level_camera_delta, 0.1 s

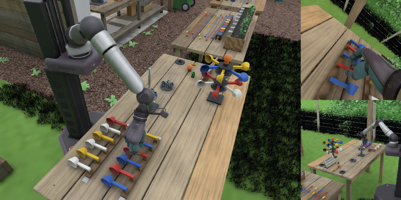R -34 753 526, 7 100 -3, -46 0 -89, 26, tips 15 27 124, 24 67 125, 7 68 126, -10 40 66, -21 39 60. Base. Camera 827, 1 66 75, 100 -2 0

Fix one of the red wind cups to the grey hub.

R500502500500500500499t500500500i500501500r500500500l500500500 B500500500
